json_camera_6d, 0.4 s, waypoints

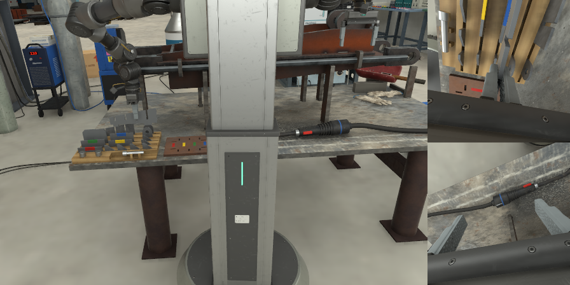R 575 -400 1318, 4 91 42, -100 0 8, 110. L -362 -124 1537, 3 91 42, -6 -42 91, 6. Base. Camera 678, -4 -91 -42
{"right": {"position": [0.575, -0.400, 1.318], "rotation": [-0.076, 0.423, -0.903, -0.996, 0.001, 0.084], "gripper": 0.110}, "left": {"position": [-0.362, -0.124, 1.537], "rotation": [-0.998, 0.050, -0.039, -0.057, -0.419, 0.906], "gripper": 0.006}, "base": [0.000, 0.000, 0.000]}

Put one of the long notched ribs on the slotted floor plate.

{"right": {"position": [0.576, -0.399, 1.317], "rotation": [-0.075, 0.423, -0.903, -0.997, -0.001, 0.083], "gripper": 0.110}, "left": {"position": [-0.223, -0.093, 1.513], "rotation": [-0.998, 0.054, -0.035, -0.055, -0.417, 0.907], "gripper": 0.000}, "base": [0.000, 0.000, 0.000]}
